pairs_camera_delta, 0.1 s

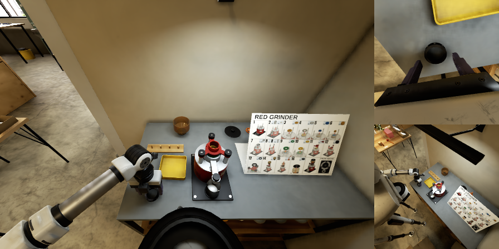R -153 282 555, 1 80 60, 100 -1 0, 76. Base. Head 4 44. Camera 629, 0 -72 -69

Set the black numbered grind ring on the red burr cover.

position x=-1 y=+11 z=+16 rotation rx=+0.0 ry=+0.3 rz=+0.3 | base forward=+0 left=+0 turn_left=+0.0
